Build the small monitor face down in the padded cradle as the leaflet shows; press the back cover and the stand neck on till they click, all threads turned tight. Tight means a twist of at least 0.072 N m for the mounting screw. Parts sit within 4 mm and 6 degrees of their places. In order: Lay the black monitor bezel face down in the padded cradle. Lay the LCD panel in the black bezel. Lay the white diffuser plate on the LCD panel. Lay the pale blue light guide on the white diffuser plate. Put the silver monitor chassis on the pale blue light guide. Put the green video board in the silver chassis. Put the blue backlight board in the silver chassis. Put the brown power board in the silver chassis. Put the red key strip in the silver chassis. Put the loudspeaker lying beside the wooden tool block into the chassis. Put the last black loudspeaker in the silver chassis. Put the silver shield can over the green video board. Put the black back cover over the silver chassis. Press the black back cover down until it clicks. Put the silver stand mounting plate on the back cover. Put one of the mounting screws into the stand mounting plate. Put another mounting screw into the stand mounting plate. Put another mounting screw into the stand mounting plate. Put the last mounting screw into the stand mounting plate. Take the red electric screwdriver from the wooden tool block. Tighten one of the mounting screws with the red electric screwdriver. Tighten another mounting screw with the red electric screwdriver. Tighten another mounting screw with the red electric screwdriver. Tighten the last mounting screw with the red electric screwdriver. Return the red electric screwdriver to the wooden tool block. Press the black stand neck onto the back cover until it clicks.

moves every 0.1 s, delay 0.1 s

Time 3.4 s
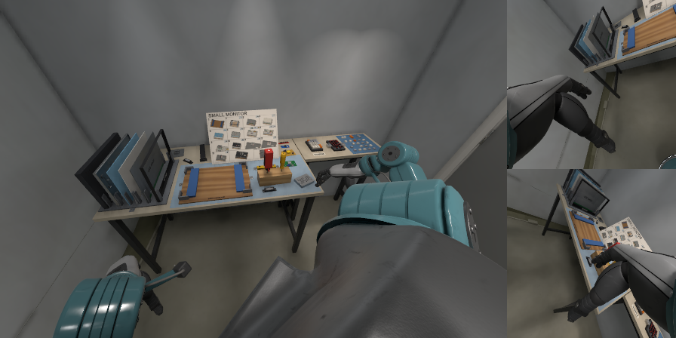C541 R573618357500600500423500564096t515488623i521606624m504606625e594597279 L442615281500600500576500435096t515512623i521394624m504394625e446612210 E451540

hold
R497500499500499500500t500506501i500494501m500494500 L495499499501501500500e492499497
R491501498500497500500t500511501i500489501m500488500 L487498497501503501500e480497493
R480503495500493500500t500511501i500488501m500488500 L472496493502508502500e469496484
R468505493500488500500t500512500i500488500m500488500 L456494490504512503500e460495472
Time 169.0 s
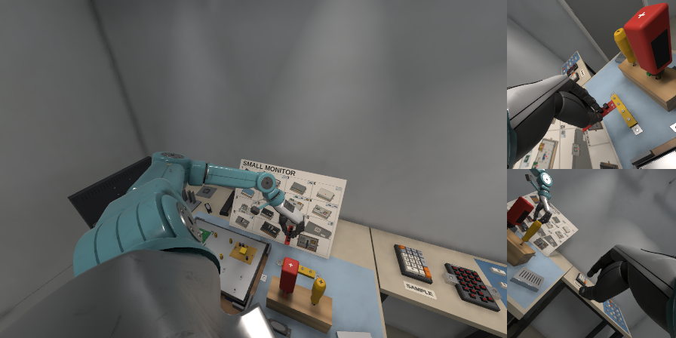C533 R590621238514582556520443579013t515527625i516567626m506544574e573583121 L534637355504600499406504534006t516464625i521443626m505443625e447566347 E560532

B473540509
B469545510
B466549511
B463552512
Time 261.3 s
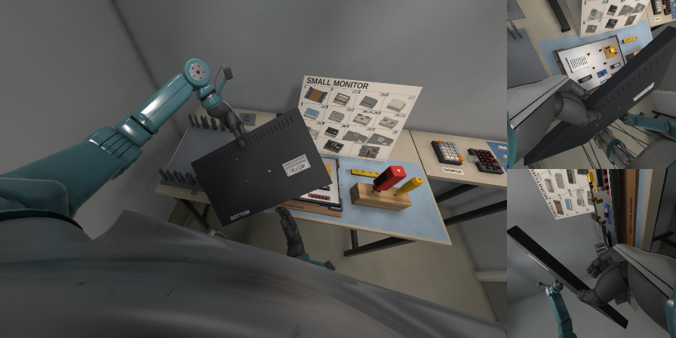C559 R525641291449426544502549587038t515520624i521573625m504573625e580611219 L494605334540532414468417455000t516459624i522447625m506447625e423580307 E516558

L500499501499499499500
hold
hold
hold
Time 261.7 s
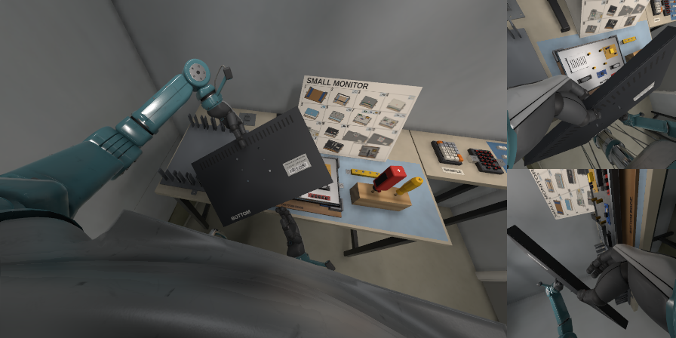C559 R525641291449426544502549587038t515520624i521573625m504573625e580611219 L495605334541531414468417455000t516459624i522447625m506447625e423580307 E516558

hold
R497497501
R494494502499501501500
R490489505497502501500
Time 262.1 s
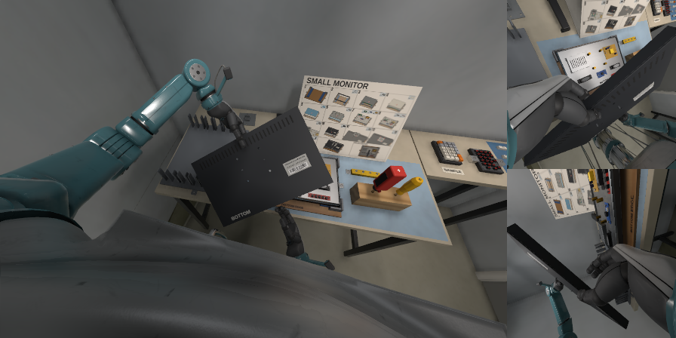C559 R524640291449426544502550587038t515520624i521573625m504573625e580611219 L495605334541531414468417455000t516459624i522447625m506447625e423580307 E516558

R486485507496502501500
R487485510
R489487512499501500500
R491489513
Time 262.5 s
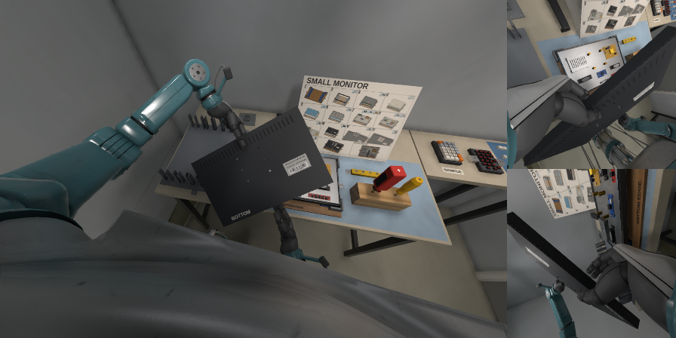C559 R520635295451427548504553585038t515520624i521573625m504573625e580610217 L495605334541531414468417455000t516459624i522447625m506447625e423580307 E516558

R491490512
R493489508
R494489503
R497494500
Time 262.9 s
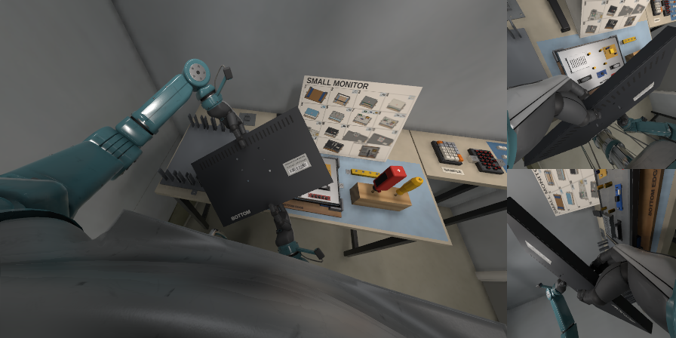C559 R516630299451427548504553585038t515520624i521573625m504573625e579611218 L495605334541531414468417455000t516459624i522447625m506447625e423580307 E516558

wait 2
Rt500502500i500497500m500497500
Rt500504500i500495500m500495500
Ri500495500m500495500
Rt500504500i500495500m500495500
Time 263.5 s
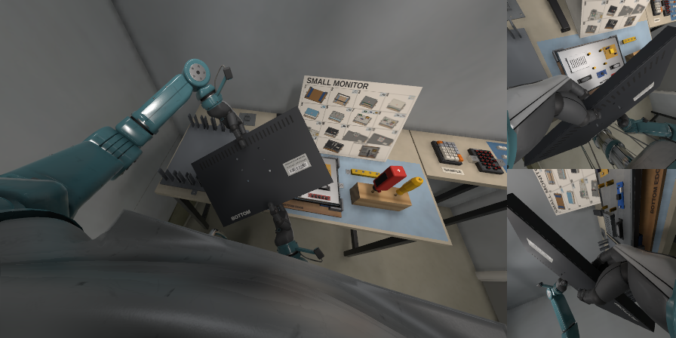C559 R516629299451427548504553585034t515522624i521571625m504571625e579611218 L495605334541531414468417455000t516459624i522447625m506447625e423580307 E516558

Rt500503500i500495500m500495500
Rt500503500i500495500m500495500
Rt500503500i500494500m500495500
Rt500504500i500494500m500495500
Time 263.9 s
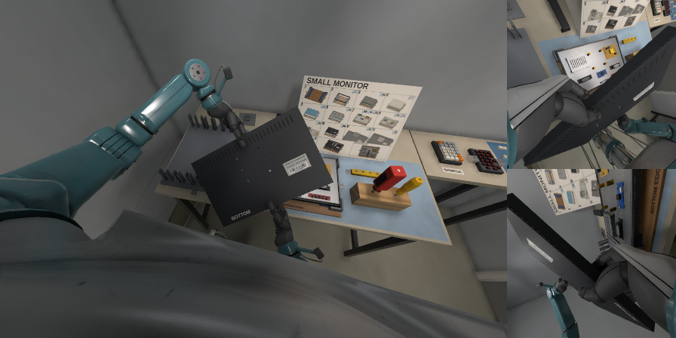C559 R516629299451427548504553585024t515525624i521565626m504565625e579611218 L495605334541531414468417455000t516459624i522447625m506447625e423580307 E516558

Rt500504500i500494500m500495500
Rt500504500i500494500m500495500
Rt500504500i500494500m500495500
Rt500504500i500494500m500495500
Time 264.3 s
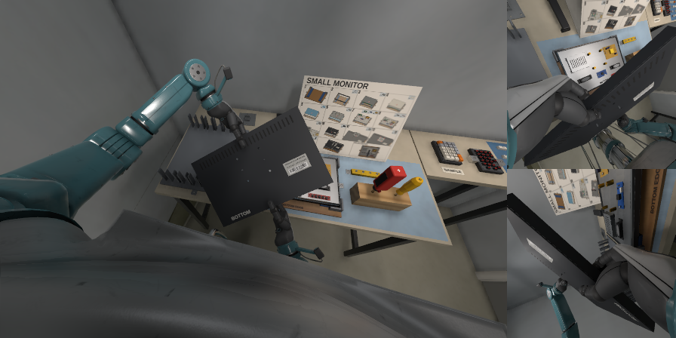C559 R516629299451427548504553585013t516530624i521558626m504559625e579611218 L495605334541531414468417455000t516459624i522447625m506447625e423580307 E516558

Rt500504500i500494499m500495500
Rt499504500i500499499m500495500 Lt507464480
Rt499504500
Rt500504500i500501500
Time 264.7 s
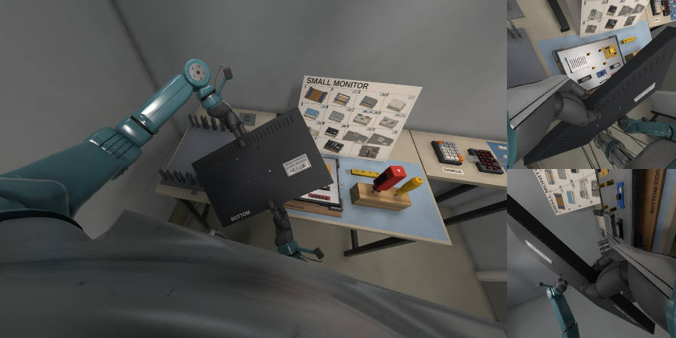C559 R516629299451427548504553585003t516534624i521552626m504553626e579611218 L495605334540531414468417455000t516459624i522447625m506447625e423580307 E516558

Rt501505499i500496499m500497499
Rt502519493i499487495m500492496
Rt504531484i498478489m501487492
Rt505534481i498477487m501486491
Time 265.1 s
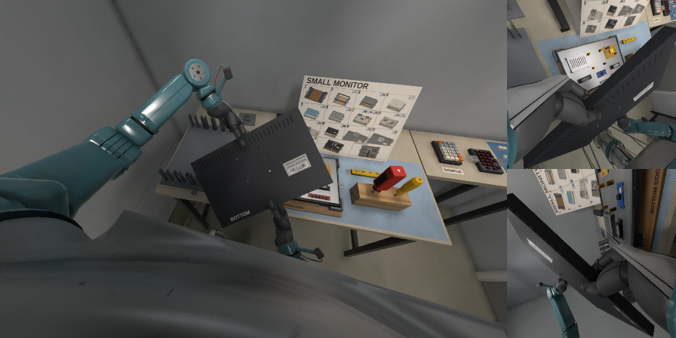C559 R516629299451427548504553584000t515537624i521552625m504552626e579611218 L495605334541531414468417455000t517459624i522447625m506447625e423580307 E516558

Rt504534482i498477488m501485492
L499500500
hold
hold
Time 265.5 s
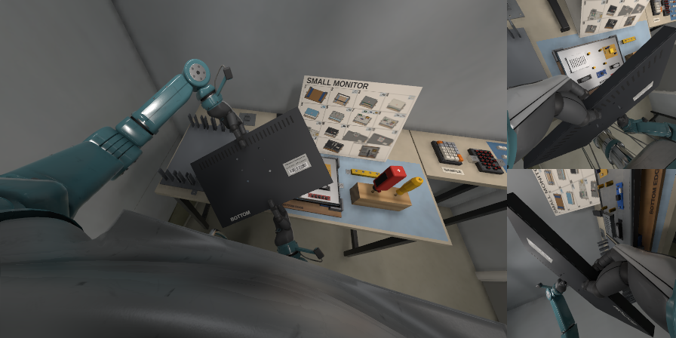C559 R516629299451428549505554584000t515538623i521551625m505551625e579611217 L494605334541531414468417455000t517459624i522447625m506447625e423580307 E516558

hold
Lt503481492i498511495m499507496
Lt499500500i500501500m500501500
Lt500501500i500499500m500499500
Lt500501500i501499500m501498500
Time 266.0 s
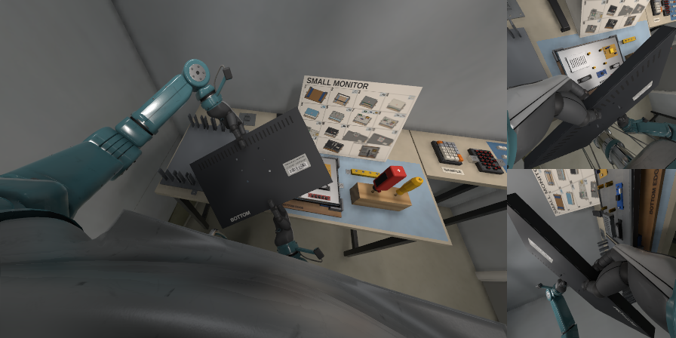C559 R516629299451428549505554584000t515538623i521551625m505551626e579611217 L494605334541531414468417455000t516460624i521446625m505447625e423580307 E516558

Lt501501500i500498500m501497500
Lt501501499i500497500m501497500
Lt500508499i500491500m500491500
Lt500515499i500486500m499486500
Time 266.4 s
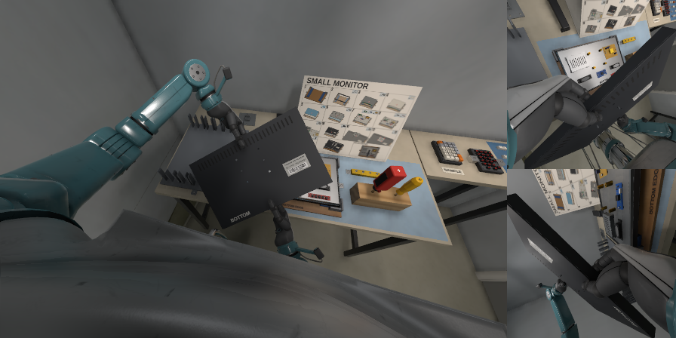C559 R516629299451428549505554584000t515538623i521551625m505551625e579611217 L494604334541531414468417455005t516464625i522444625m506444625e423580307 E516558

Lt499521498i500484500m498484500
Lt499513500
Lt499505500
Lt500499501
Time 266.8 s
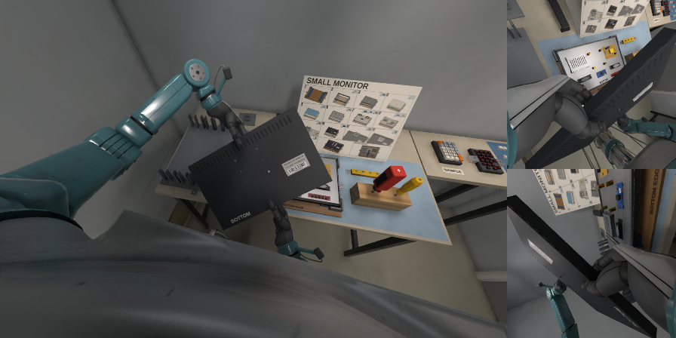C559 R516629299451428549504554584000t516538624i521550625m504550625e579611217 L494605334541531414468417455040t515482624i522427625m504428625e423580307 E516558

L500501502i499500500
L499502507500501501500
L495498514t500499500
L489490522500500500500
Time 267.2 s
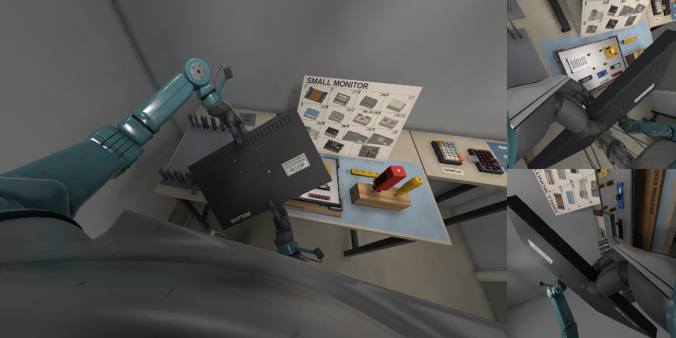C559 R516629299451428549504554584000t516538624i521550625m504550625e579611218 L494605336540531414468416455039t515480624i521427625m504427625e424580308 E516558

R502500502499501501500 L479481525
R505502505495504503500 L466476523e489476510
R512505511488508506500 L457472519e477469509
R520509518481513509500 L454469515e474467506
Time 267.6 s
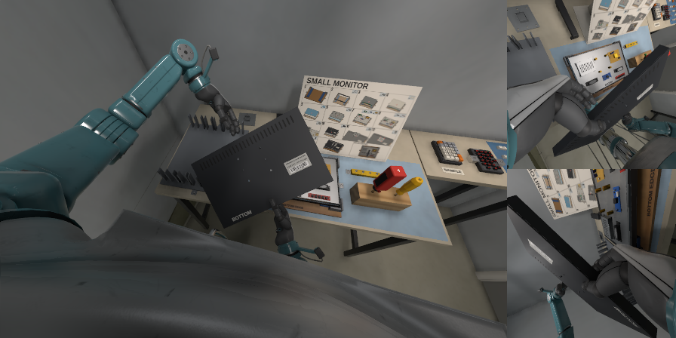C559 R517630301455429554506558581000t516538624i521550625m504550625e579611217 L483597346540531414468416455038t515480624i521427625m504427625e424573312 E516558

R527511524475517511500 L469468509e480471505
R531512527472520513500e474502473 L495468501e492480505
R530512527472520513500e462502476 L518472495e503489505
R528510525475518512500e458501486 L530476492
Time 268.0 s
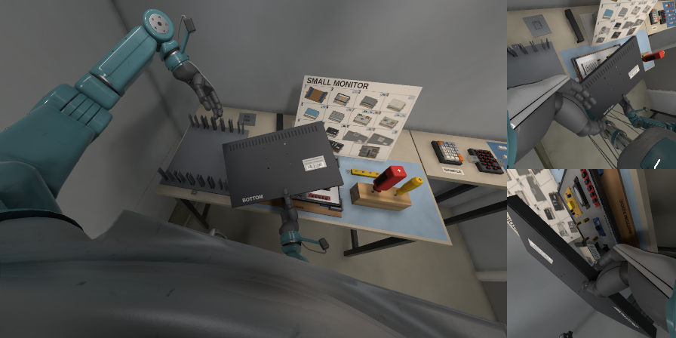C559 R530636312483450585511585552000t515538624i521550625m504550625e573611207 L475584348540531414468416455038t515480624i521427625m504427625e416561314 E516558

R525509523477516511500e469502501 L534480491
R524510524478516511500e491504521 L530485492
R523512525477515510500e502504534 L522489494
R516513517483510507500e502502527 L512494497
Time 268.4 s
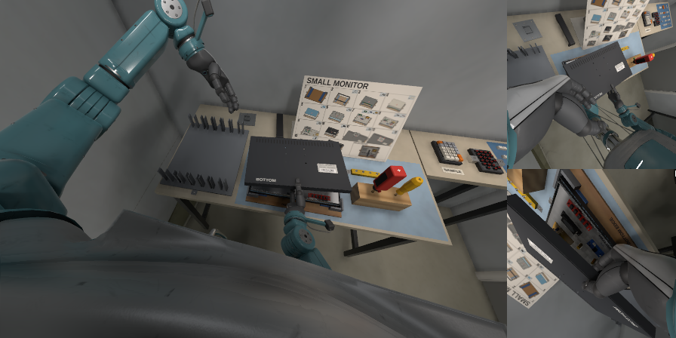C559 R542641323511481598505598518000t515538624i521550625m505550625e562612207 L487576345540531414468416455038t515480624i521427625m504427625e420559317 E516558

R506513507e498500513 L504498499
R501509501499502501500e498500503
L500500499
hold
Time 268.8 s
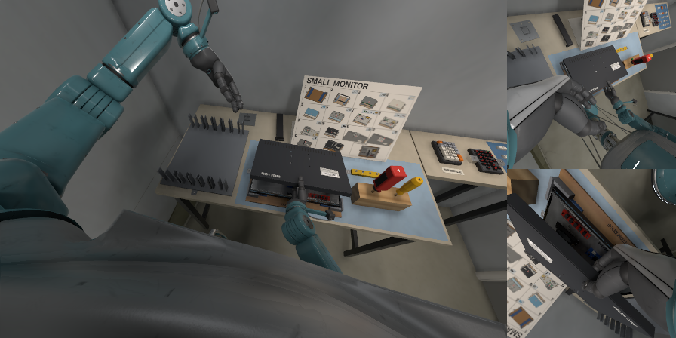C559 R545647326518494598501600506000t515538624i521550625m505550626e562613215 L489575344540531414468416455038t515480624i521427625m504427625e422559317 E516558

hold
hold
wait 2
R500499500 L499500499
hold
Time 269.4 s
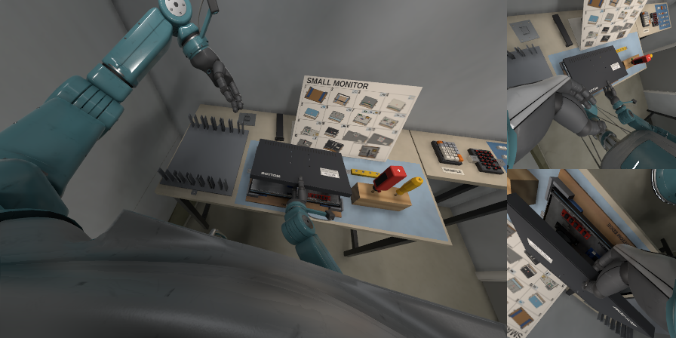C559 R545646326518494598501600506000t515538624i521550625m505550626e562613215 L489575344540531414468416455038t515480624i521427625m504427625e422559317 E516558

hold
hold
R500502500501499499500
R500506500502499498500
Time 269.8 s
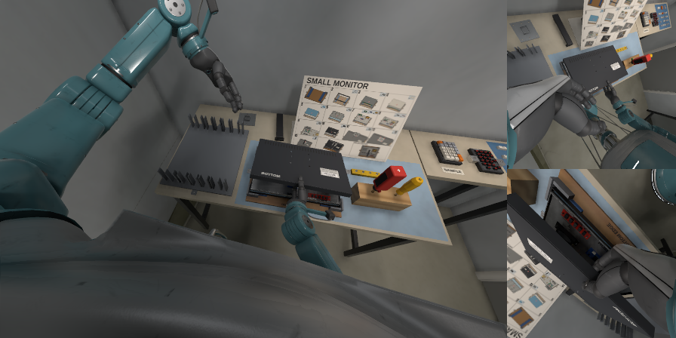C559 R545646326518494598501600506000t515538624i521550625m505550626e562613215 L489575344540531414468416455038t515480624i521427625m504427625e421559317 E516558

R500511501503499497500
R499513501503499496500
R499512501502499497500
R500509500
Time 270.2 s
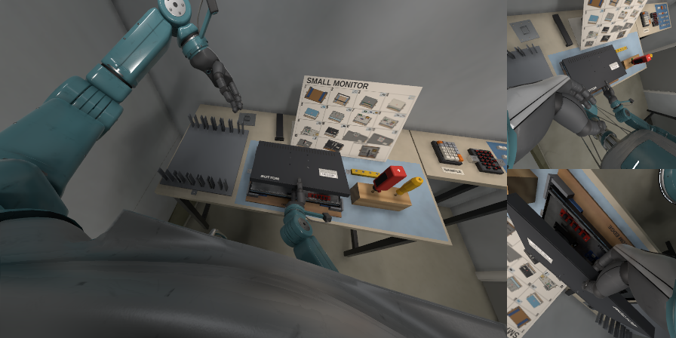C559 R545651327516490598506599509000t515538624i521550625m505550626e561613215 L489575344540531414468416455038t515480624i521427625m504427625e421559317 E516558

R500507500
R500507499 L500500500
R500505498t503534482m501485491
R500502497
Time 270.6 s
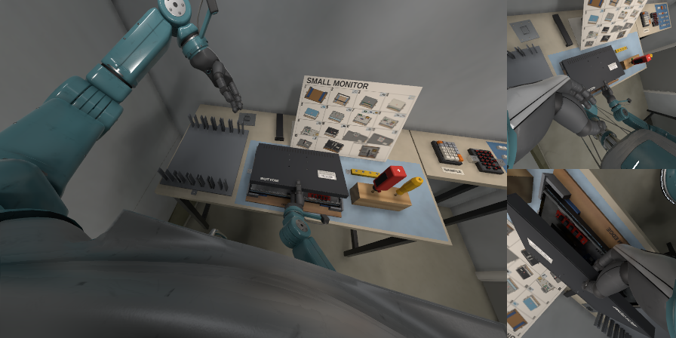C559 R545654326516490598506599509000t515538624i521550625m504550626e560613216 L489575344540531414468416455038t515480624i521427625m504427625e421559317 E516558

R500501497
R499500498
R499500499
hold
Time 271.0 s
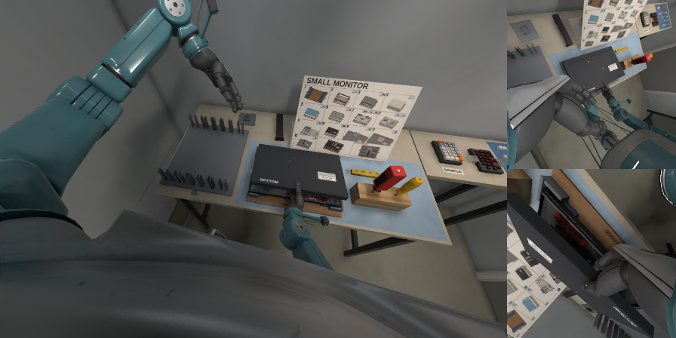C559 R545655325516490598506599509000t515538624i521550625m503550625e559613215 L489575344540531414468416455038t515480624i521427625m504427625e421559317 E516558

hold
R501499500
L500503500e503507500
R500498500e502507498 L500508500e505516500
Re503513497 L500513500e506522500
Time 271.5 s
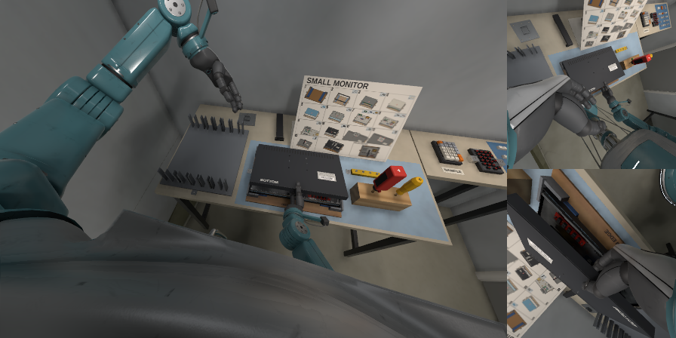C559 R545655325516490598506599509000t515538624i521550625m503550625e560613215 L489575344540531414468417455038t515480624i521427625m504427625e422560317 E516558

Re504516497 L500515500e505524501
Re504517497 L500516500e505525501
R500499501e503515498 L500515500e505523501
R501500501e502512498 L500512500e505519500
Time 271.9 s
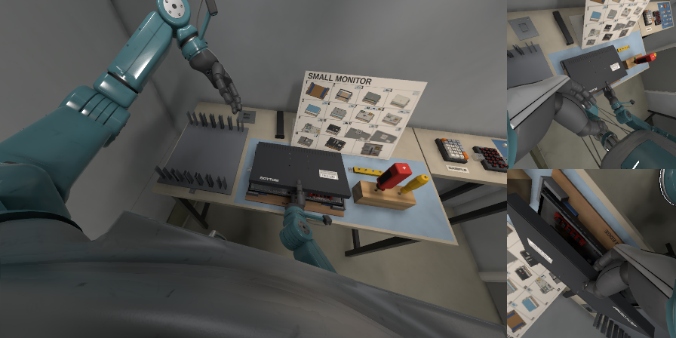C559 R544648324516490598506599509000t515538624i521550625m503550625e561613213 L489575343540531414468417455038t515480624i521427625m504427625e424564316 E516558

R501500500e501508499 L500508500e504514500
L500503499e503508500
hold
hold
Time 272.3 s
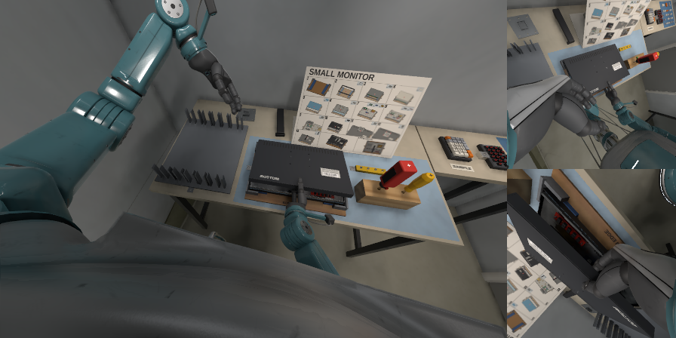C559 R544645323516490598506599509000t515538624i521550625m503550625e561613211 L489575342540531414468416455038t515480624i521427625m504427625e425566315 E516558

hold
R500500502 B499500500
R500500504 B497499500
R501499507 B494499500
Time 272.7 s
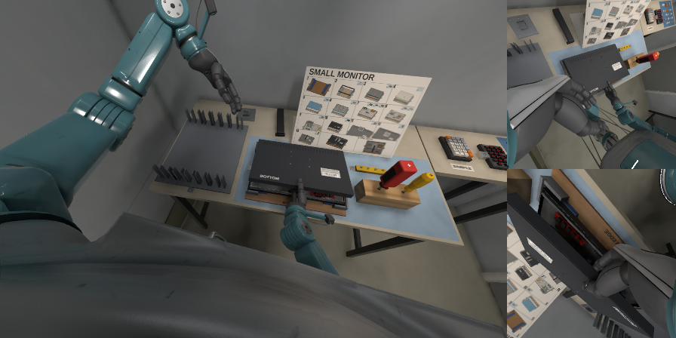C559 R544645324516490598506599509000t515538624i521550625m503550625e561613212 L489575342540531414468416455038t515480624i521427625m504427625e425566315 E516558

R502499509 B491499500
R502499511 B488498500
R501500513 B486498500
R501500514501500500500 B486498500
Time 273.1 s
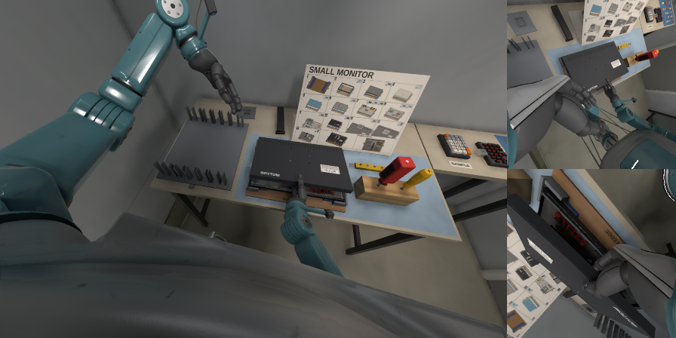C559 R545645328516490598506599509000t515538624i521550625m503550625e561613216 L489575342540531414468416455038t515480624i521427625m504427625e425566316 E516558

R501499514 B486498500
R502499515 B487498500
R502500513 B488498500
R502500510 B490499500
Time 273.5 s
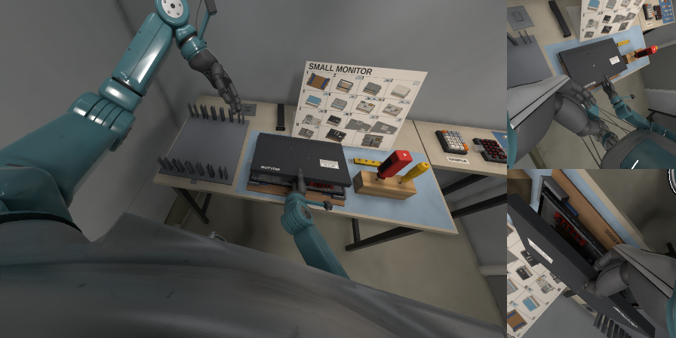C559 R545645334516489598506599510000t515538624i521550625m503550625e560613221 L489575342540531414468416455038t515480624i521427625m504427625e425566316 E516558

R501499507 B492499500
R500499505 B495499500
hold
R501500501
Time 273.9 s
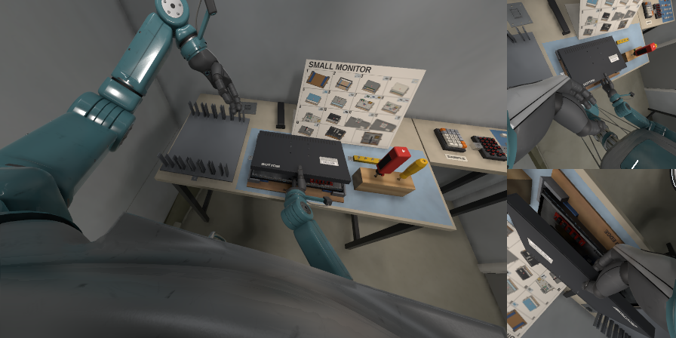C559 R546645337516490598506599510000t515538624i521550625m503550625e560613224 L489575342540531414468417455038t515480624i521427625m504427625e425566316 E516558

hold
hold
hold
hold
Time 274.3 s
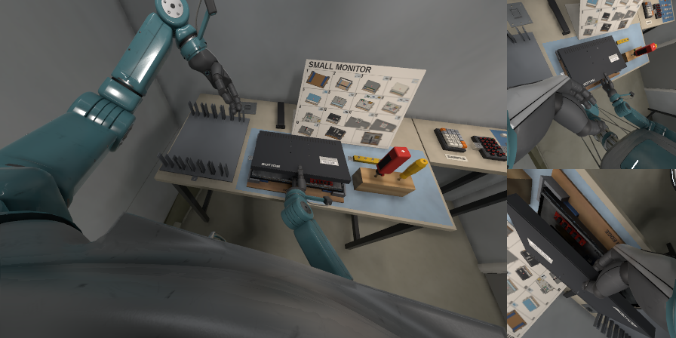C559 R546645337516490598506599510000t515538624i521550625m503550625e560613224 L489575342540531414468416455038t515480624i521427625m504427625e425566315 E516558

hold
R500500500500500500500
R501500499 B500500501
R503499499 B500500503
R504500499501501500500 B500500505
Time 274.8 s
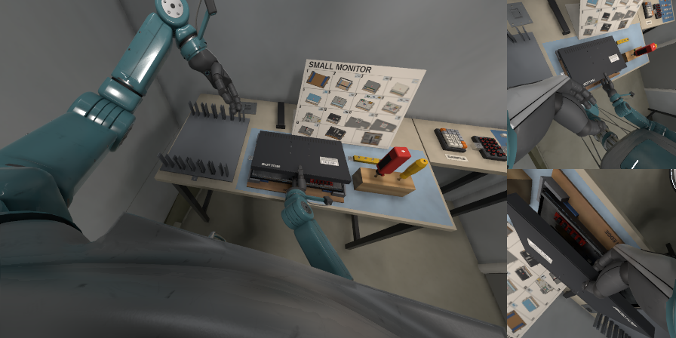C559 R546645337516490598506599509000t515538624i521550625m503550625e560613224 L489575342540531414468416455038t515480624i521427625m504427625e425566315 E516558

R505500498501502500500 B500500507
R506500497500502500500 B500500508
R508499496500502500500 B500500510
R510499496501502500500 B500500512
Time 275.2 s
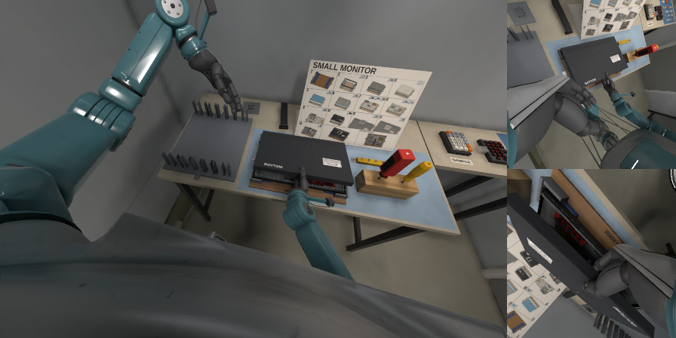C559 R549645336518490598506599509000t515538624i521550625m503550625e560613223 L489575342540531414468416455038t515480624i521427625m504427625e426566316 E516558

R511500495501503500500 B500500514
R512500495500503500500 B500500516
R514499494500504500500 B500500517
R514499493501504500500 B500500519
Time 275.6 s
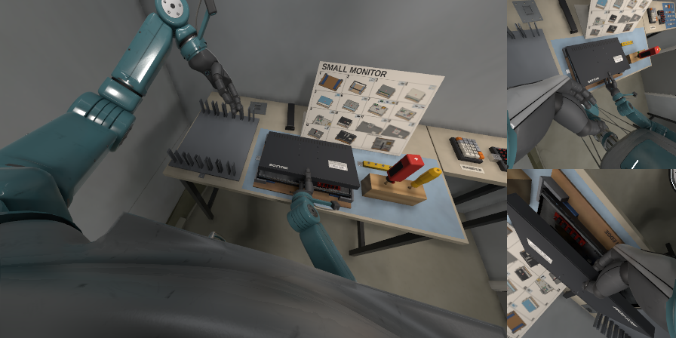C559 R554645334523490597506599508000t515538624i521550625m503550625e562613220 L489575342540531414468416455038t515480624i521427625m504427625e426566316 E516558

R515500492501504499500 B500500520
R516500491501504500500 B500500521
R516500491500505500500 B500500521
R516499490500505500500t502534483i498479489m502485491 B500500522
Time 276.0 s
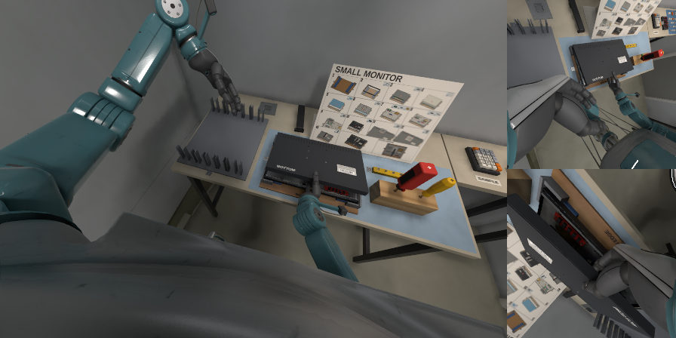C559 R560645330529490595507599508000t515538624i521550625m503550625e563613217 L489575342540531414468416455038t515480624i521427625m504427625e426566316 E516558

R517499490501505500500 B500500523
R517500489501504500500 B500500524
R517499489501505499500 B500500524
R517499488500505499500e506499492 B500500524
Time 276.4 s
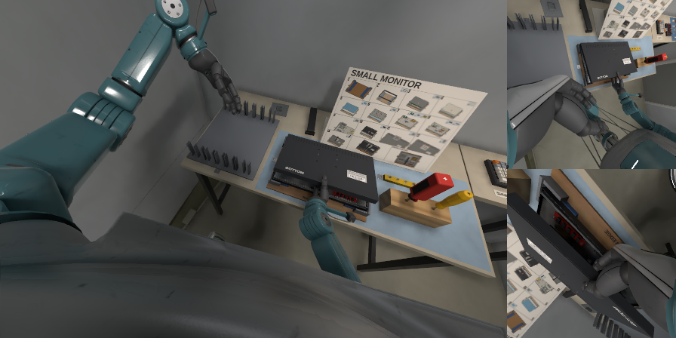C559 R568645326535490593507599508000t515538624i521550625m504550625e564613213 L489575342540531414468416455038t515480624i521427625m504427625e426566316 E516558

R516500488500505500500 B500500524
R516500488501505500500 B500500524
R516500488501505500500 B500500523
R516499488500505499500 B500500523
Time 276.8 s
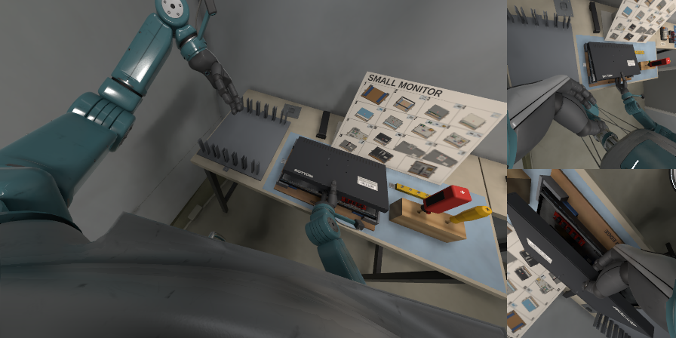C559 R575645321542490590508599507000t515538624i521550625m504550625e566612209 L489575342540531414468416455038t515480624i521427625m504427625e426566316 E516558

R515499488500505499500 B500500522
R514500488500504500500 B500500522
R513500488501504500500 B500500521
R512499489501504499500 B500500519
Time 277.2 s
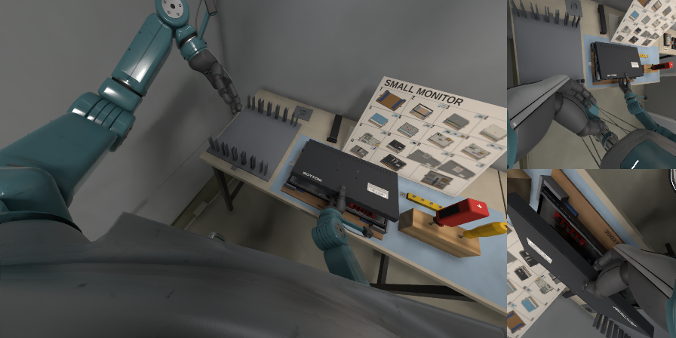C559 R581645315547490587508599507000t515538624i521550625m504550625e567612205 L489575342540531414468416455038t515480624i521427625m504427625e426566316 E516558

R511499490500504499500 B500500518
R510499491500504500500 B500500517
R509500491500503500500 B500500515
R508500491501503499500 B500500513
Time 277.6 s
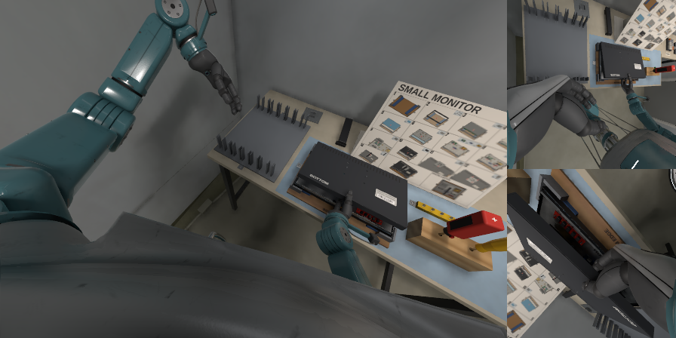C559 R586645311552490585508599506000t515538624i521550625m504550625e567611202 L489575342540531414468416455038t515480624i521427625m504427625e426566316 E516558

R507500493 B500500512
R505499494500502500500 B500500510
R505499495500502500500 B500500508
R504500496 B500500506
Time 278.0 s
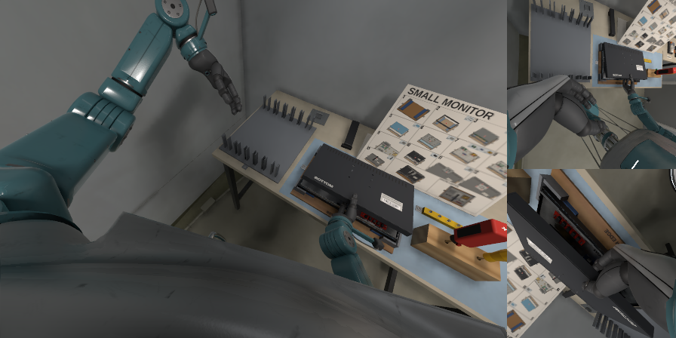C559 R589645308555490583509599506000t515538624i521550625m504550625e567611200 L489575342540531414468416455038t515480624i521427625m504427625e425566316 E516558

B500500504
R501499499
hold
hold
R500500500
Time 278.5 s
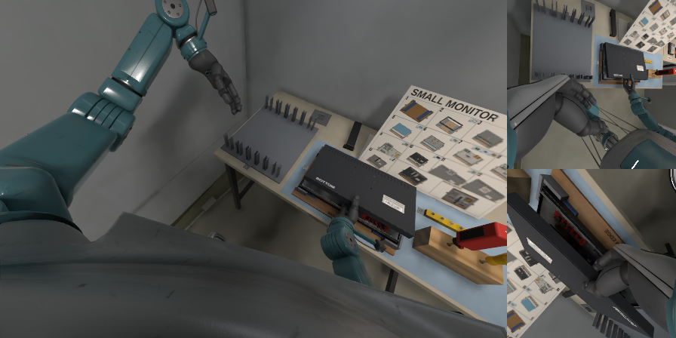C559 R590645307556490583509599506000t515538624i521550625m504550625e568611200 L489575342540531414468416455038t515480624i521427625m504427625e425566315 E516558

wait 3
R499500499498501502500t501518493i499489495m501492496
R499501499496502504500t501500500i500499500m500499500e507500503
R498501498495502505500t500499500i500501500m500501500e513500505
R498502497493502506500t499499500i500502500m500502500
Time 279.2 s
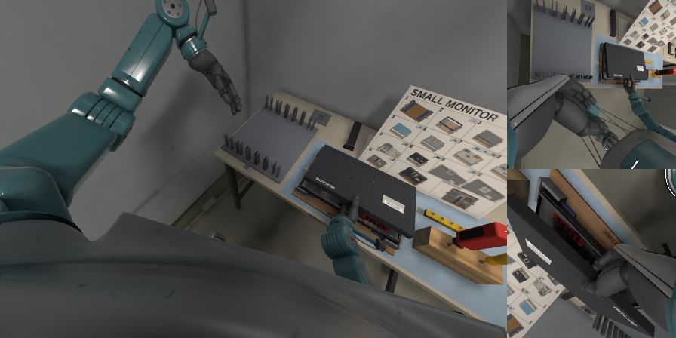C559 R590645307557494582506600503000t515536624i522550625m504550625e569611200 L489575342540531414468416455038t515480624i521427625m504427625e425566315 E516558

R498502497492503507500t500500499i499502500m500503500
R497501498492503507500t500499499i499501499m500504500
R497502497492503507500t500492500i500509499m500512500
R497501497492503508500t500485500i500517499m500517500
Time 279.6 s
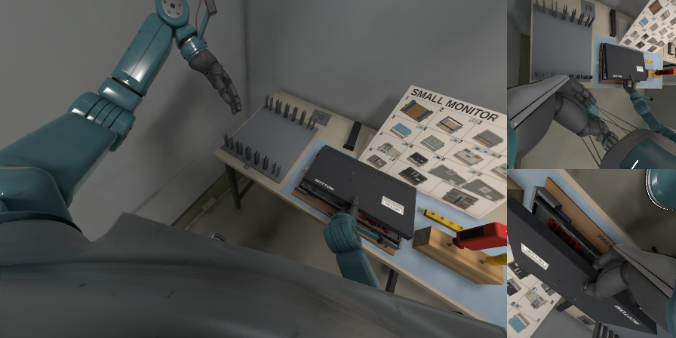C559 R589646306560508580497600493005t515534624i522556626m504553625e571611203 L489575342540531414468416455038t515480624i521427625m504427625e425566315 E516558

R498501498493503508500t500484500i500521498m500517500
R498501498493503507500t500492500i498517498
R499501498492503507500t500499500i498510498
R499502498491503507500i498505500m500505501
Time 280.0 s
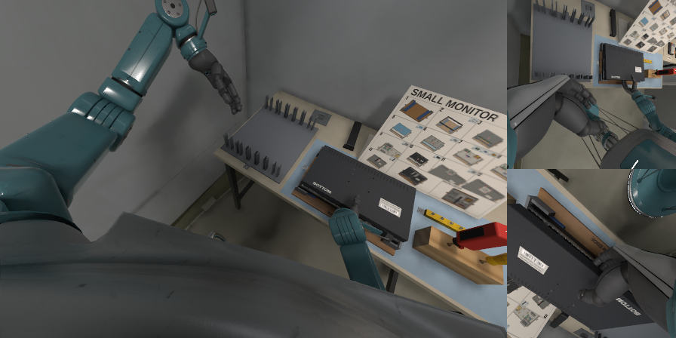C559 R588647305561522576486598483038t515519624i521576624m504568625e570612206 L489575342540531414468416455038t515480624i521427625m504427625e425566315 E516558

R499502499491504508500i500498502m500505501
R499502498491504508500i501496502m500506501
R499502498492503507500i501494502e483502512
R499502498493503506500i501494501m500505501e474502511
